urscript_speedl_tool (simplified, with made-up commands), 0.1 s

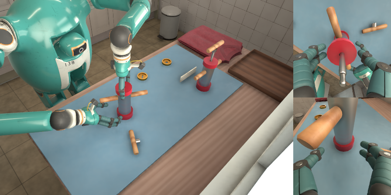R -122 759 609, 68 48 55, 63 0 -78, 87, tips 0 -53 146, 12 51 146, -12 51 146. L -68 643 645, 1 100 -1, -4 -1 -100, 77, tips 0 47 145, 12 -46 147, -12 -47 146. Base. Camera 1683, 3 73 68, 100 -4 0

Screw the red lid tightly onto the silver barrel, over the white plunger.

right: speedl(in_tool([0.000, 0.000, 0.000, 0.00, 0.00, 0.00]), a=5)
right: rq_move(79)
right: set_thumb([0.000, 0.000, 0.000])
right: set_index([0.000, 0.000, 0.000])
right: set_middle([0.000, 0.000, 0.000])
left: speedl(in_tool([-0.002, 0.000, 0.006, 0.01, -0.01, -2.12]), a=5)
left: rq_move(97)
left: set_thumb([0.000, 0.000, 0.000])
left: set_index([0.000, 0.000, 0.000])
left: set_middle([0.000, 0.000, 0.000])
set_base([0.000, 0.000, 0.00])
